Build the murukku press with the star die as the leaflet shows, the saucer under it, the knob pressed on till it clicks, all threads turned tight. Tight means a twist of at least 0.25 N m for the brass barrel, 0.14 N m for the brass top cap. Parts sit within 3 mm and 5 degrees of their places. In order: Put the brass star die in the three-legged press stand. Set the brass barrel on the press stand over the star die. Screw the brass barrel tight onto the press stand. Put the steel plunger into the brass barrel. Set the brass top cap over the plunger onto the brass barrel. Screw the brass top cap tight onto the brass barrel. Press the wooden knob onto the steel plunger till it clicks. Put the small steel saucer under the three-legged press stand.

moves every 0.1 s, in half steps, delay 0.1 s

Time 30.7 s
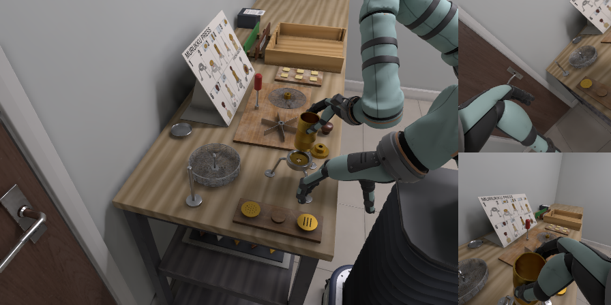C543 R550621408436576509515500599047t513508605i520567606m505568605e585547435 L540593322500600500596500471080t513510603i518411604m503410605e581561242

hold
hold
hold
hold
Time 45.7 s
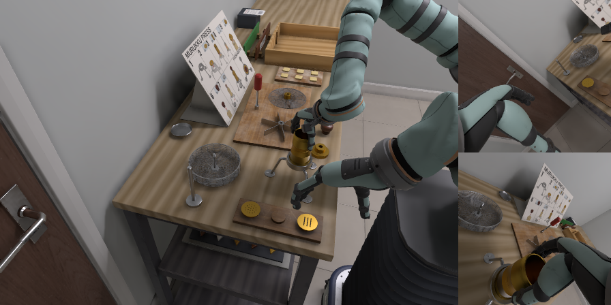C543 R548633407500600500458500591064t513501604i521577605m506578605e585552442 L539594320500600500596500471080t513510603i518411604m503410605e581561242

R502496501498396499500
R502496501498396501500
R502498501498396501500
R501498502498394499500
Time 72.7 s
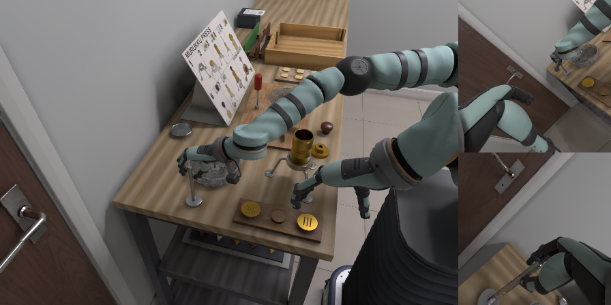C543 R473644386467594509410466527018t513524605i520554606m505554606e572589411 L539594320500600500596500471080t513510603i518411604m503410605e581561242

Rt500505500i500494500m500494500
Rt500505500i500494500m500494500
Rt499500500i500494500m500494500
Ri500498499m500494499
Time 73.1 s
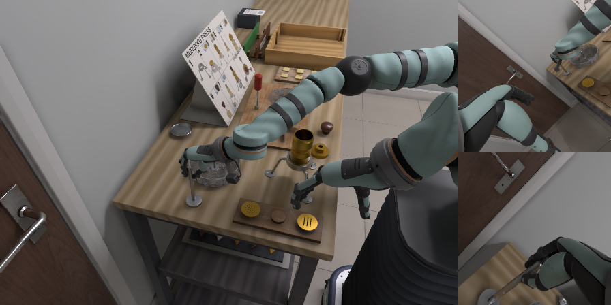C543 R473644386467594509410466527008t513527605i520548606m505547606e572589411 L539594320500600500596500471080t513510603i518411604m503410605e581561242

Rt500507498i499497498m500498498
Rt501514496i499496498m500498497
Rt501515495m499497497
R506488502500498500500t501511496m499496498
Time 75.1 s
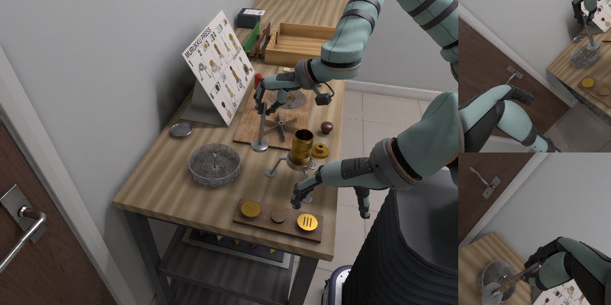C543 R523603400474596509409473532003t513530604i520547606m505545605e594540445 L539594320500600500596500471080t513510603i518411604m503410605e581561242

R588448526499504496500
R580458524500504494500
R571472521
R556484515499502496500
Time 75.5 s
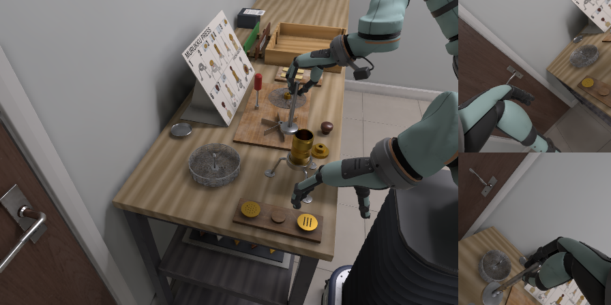C543 R541594405477597509409475534003t513530604i520547606m505545605e608532453 L539594320500600500596500471080t513510603i518411604m503410605e581561242

R542492513
R527502508499502498500
R515508505
R508510502
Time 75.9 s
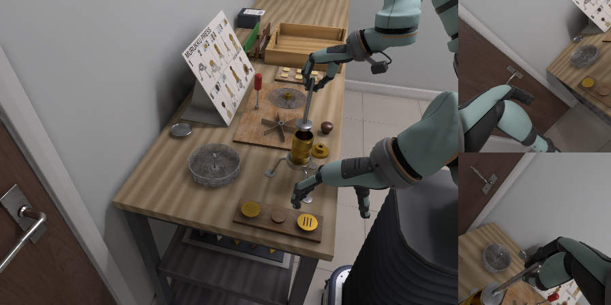C543 R548594408479597508409477535003t513530604i520547606m505545605e614531457 L539594320500600500596500471080t513510603i518411604m503410605e581561242

R504510501
R504510499
R504508499
R502502501
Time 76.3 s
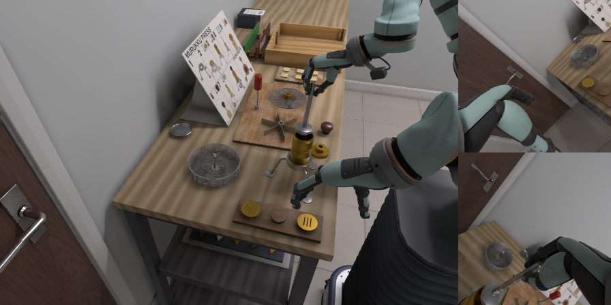C543 R549597408479597508409478535003t513530604i520547606m505545605e613532457 L538594320500600500596500471080t513510603i518411604m503410605e581561242

hold
hold
R504496501
hold
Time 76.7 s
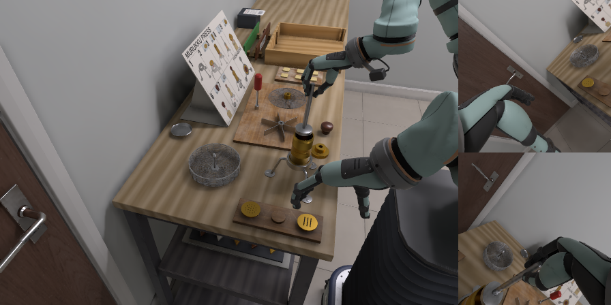C543 R549597408479597508409478535003t513530604i520547606m505545605e613532457 L539594320500600500596500471080t513510603i518411604m503410605e581561242

hold
R504500501
R504502499
R504502499
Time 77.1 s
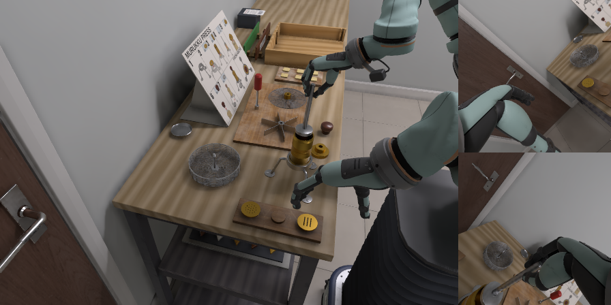C543 R549598408479597508409478535003t513530604i520547606m505545605e613532457 L539594320500600500596500471080t513510603i518411604m503410605e581561242

R504504499
R506504500
R506502502
R504504501
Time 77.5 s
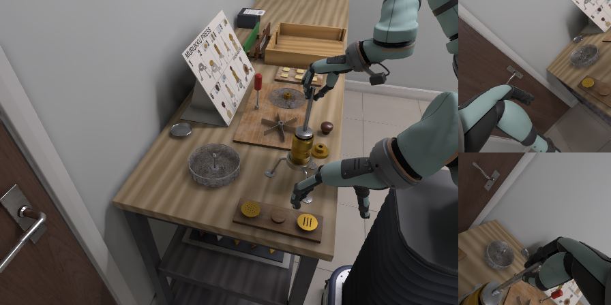C543 R549599407479597508409478535003t513530604i520547606m505545605e612532457 L538594320500600500596500471080t513510603i518411604m503410605e581561242

R502506501
R502508501
R504508501
R504508501
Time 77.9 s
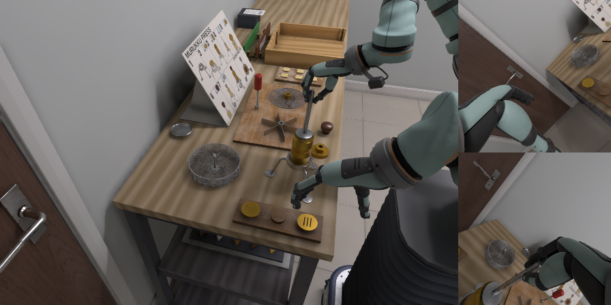C543 R549602407479597508409478535003t513530604i520547606m505545605e611533457 L539594320500600500596500471080t513510603i518411604m503410605e581561242

R504506501t503513496i498491497m499496498
R502504501
hold
Rt502511496i497489496m500496498
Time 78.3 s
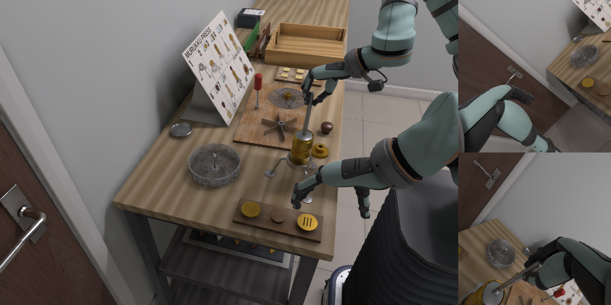C543 R549603407479597508409478535003t513531604i521548606m505545605e610534457 L539594320500600500596500471080t513510603i518411604m503410605e581561242

hold
R504502501
R502516501
R498532499
R498542499
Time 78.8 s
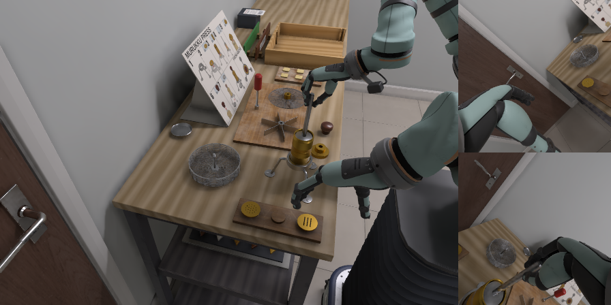C543 R549605407479597508409478535003t513530604i521547606m505544605e609534456 L539594320500600500596500471080t513510603i518411604m503410605e581561242

R500546500
R502548501
R503548503
R503544503
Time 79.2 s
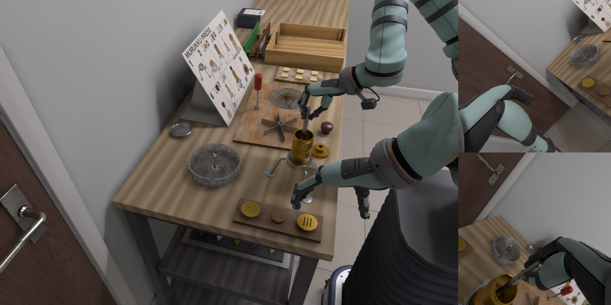C543 R549615407479597508409478535002t513530604i521547606m505544605e602538454 L538594320500600500596500471080t513510603i518411604m503410605e581561242

R504538501m500498499
R503528503
R503520503
R502508501
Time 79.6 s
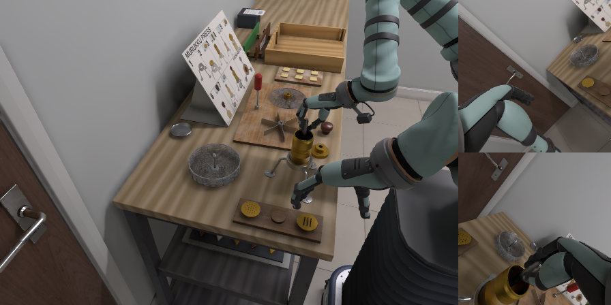C543 R549623407479597508409478535003t513530604i521547606m505544605e597543453 L539594320500600500596500471080t513510603i518411604m503410605e581561242

R502502501
hold
hold
Ri497491496
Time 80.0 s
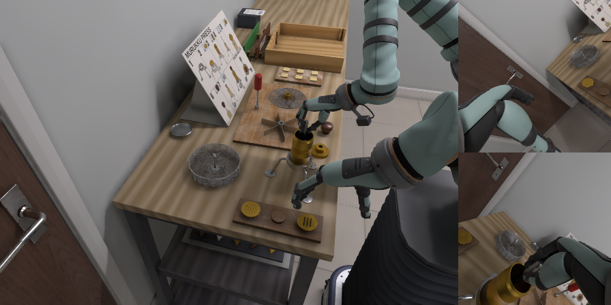C543 R549624407479597508409477535002t513531604i521547606m505545605e597543453 L539594320500600500596500471080t513510603i518411604m503410605e581561242

Rt501504499i498499499m501502500
Rt501489502i500515502m501515503
Rt500473502i500531501m500527503
Rt499466500i499535499m498535501
Rt499469498i498524498m498531498
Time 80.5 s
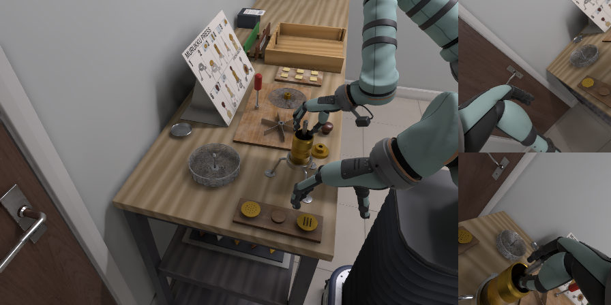C543 R549625407479597508409478535039t513515606i521569608m506564608e596543453 L538594320500600500596500471080t513510603i518411604m503410605e581561242

R504496501500500500500i498514496
Rt500490498
Ri499504499
hold
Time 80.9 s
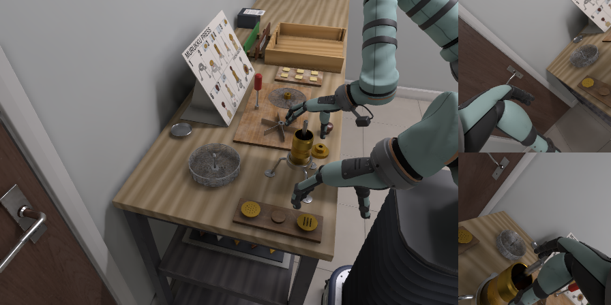C543 R549625407479597508409478535081t513491604i518588604m504589606e597543453 L539594320500600500596500471080t513510603i518411604m503410605e581561242

hold
R511510512499508498500t500503501i500493501m500497500
R520522523497518497500t500504501i500495501m500496500
R528530533495526494500t500504501i500496501m500495500
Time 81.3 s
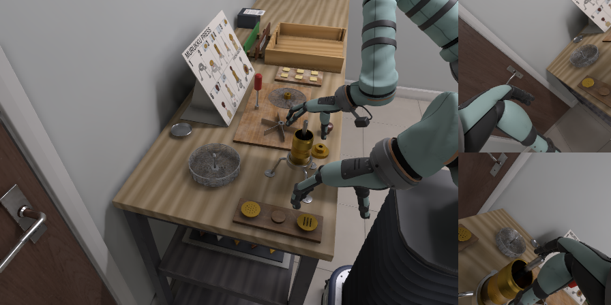C543 R550627409481598508411479539081t513491604i518585605m504588605e596544453 L539594320500600500596500471080t513510603i518411604m503410605e581561242

R532536541493530494500t500503501i500499500m499500500
R535540544492532493500t500507501i500495501m500499500
R537542544494534492500t500502500i500499500
R535542544494534492500t500506501i500497501m500497500
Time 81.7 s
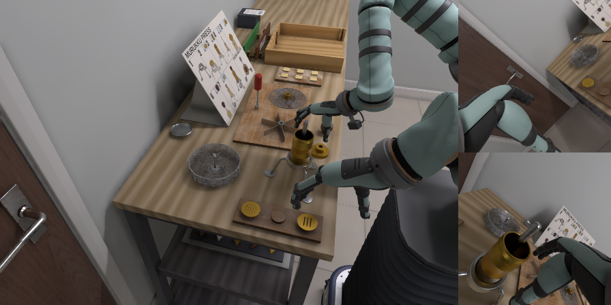C543 R557635417487599507421486560073t513497605i518581606m503585605e595548456 L539594320500600500596500471080t513510603i518411604m503410605e581561242

R535542544494534492500t500510501i500494501m500495500
R535542544494534492500t500498500i500502500m500499500
R535540544493534494500i500504499
R535540544493534494500
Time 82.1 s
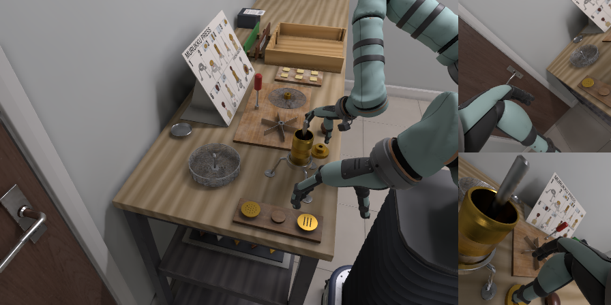C543 R564645427495600504439494579068t513501606i518580606m504582605e594555461 L539594320500600500596500471080t513510603i518411604m503410605e581561242

R534538541493532494500t500497499
R528532533495526494500
R520522525497518495500
R512510514
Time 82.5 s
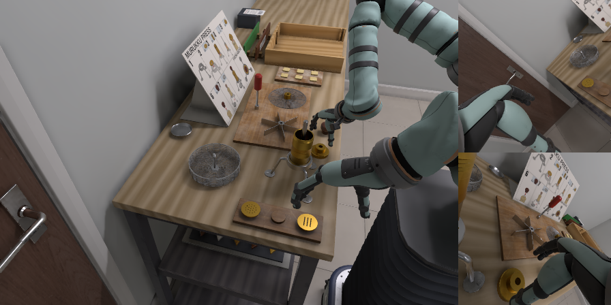C543 R571654435500600500458499591074t513496605i518583605m504583605e596562467 L539594320500600500596500471080t513510603i518411604m503410605e581561242

R505500504500502500500
hold
hold
hold
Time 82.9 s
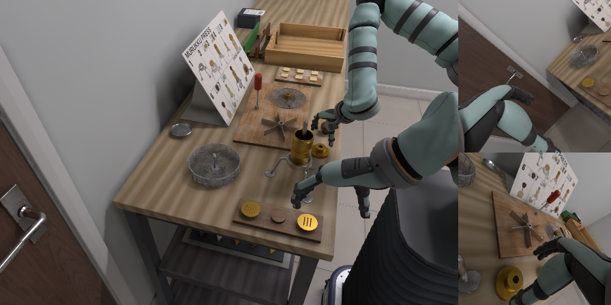C543 R572655436500600500460500592075t513496605i518583605m504583605e597563468 L539594320500600500596500471080t513510603i518411604m503410605e581561242

hold
R502500501
R501500498
hold
hold
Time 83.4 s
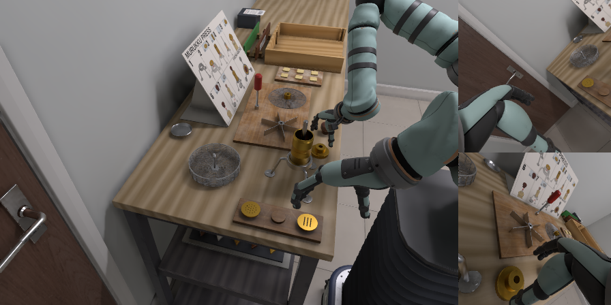C543 R571655436500600500460500592075t513496605i518583605m504583605e597563468 L539594320500600500596500471080t513510603i518411604m503410605e581561242

hold
R502514501
R504530501
R504536501
R502536501
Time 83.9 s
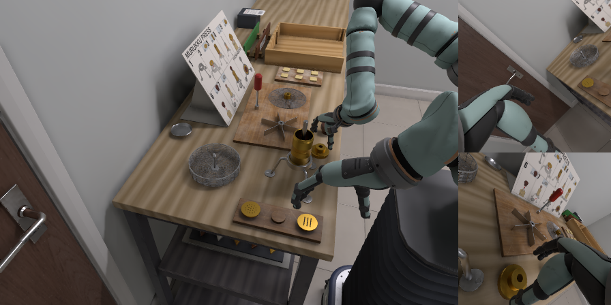C543 R572658436500600500460500592075t513496605i518583605m504583605e595566467 L539594320500600500596500471080t513510603i518411604m503410605e581561242

R502538501
R504536501
R504528499
R502518501
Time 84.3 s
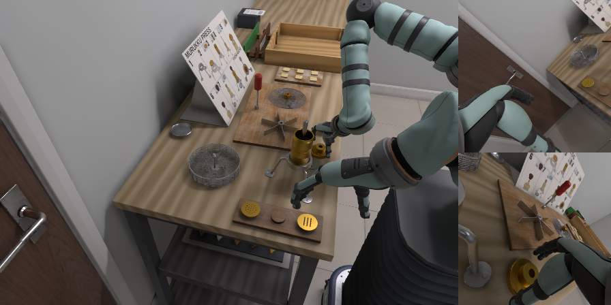C543 R572667436500600500460500592075t513496605i518583605m504583605e592573466 L539594320500600500596500471080t513510603i518411604m503410605e581561242

R502508501
R502500501498500499500
hold
hold
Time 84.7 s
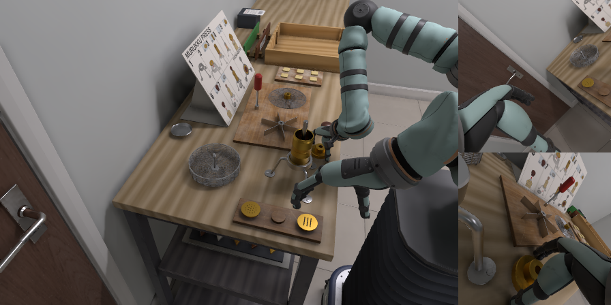C543 R572670436500600500460500592075t513496605i518583605m504583605e591575466 L539594320500600500596500471080t513510603i518411604m503410605e581561242

Rt500502500i500498500m500498500
Rt500505500i500495500m500495500
hold
Rt500504500i500496500m500495500
Rt500504500i500496500m500495500
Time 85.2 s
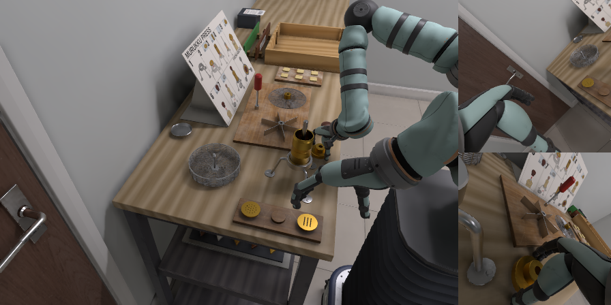C543 R572670436501600499460501592067t513500605i518579605m504579605e591575466 L539594320500600500596500471080t513510603i518411604m503410605e581561242

Rt500504500i500496500m500495500
Rt500504500i500496500m500495500
Rt500504500i500496500m500495500
Rt500499500i500495500m500498500
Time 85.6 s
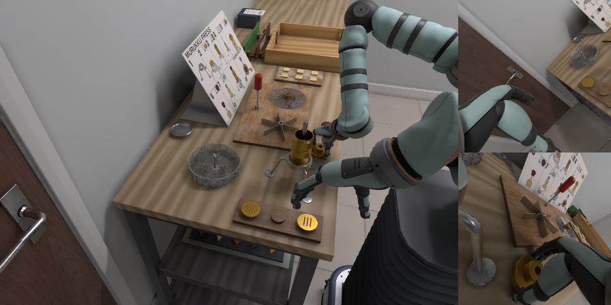C543 R572670436501600499460501592057t513504605i518573605m504573605e591575466 L539594320500600500596500471080t513510603i518411604m503410605e581561242

Rm500500499
Rt500504500i500499500m500499500
Rt500512500i500496500m500497500
Rt501519499i500492500m500494500
Ri500491499m500494499
R504494501t501517499i499489499m500493499
R504478501501490502500m500492499
R502458501501480502500
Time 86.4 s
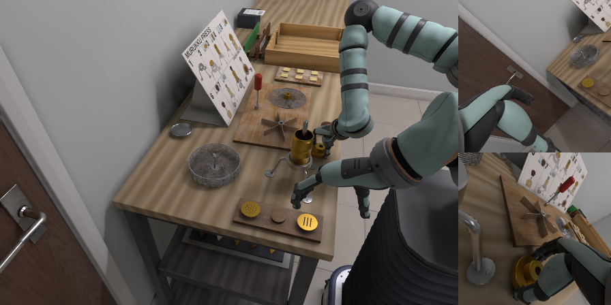C543 R572669436500600500459500591053t513506605i518571605m503572605e591575466 L538594320500600500596500471080t513510603i518411604m503410605e581561242

R500440500500472500500
R497426497500466500500
R491424495502464501500
R485428495500462500500
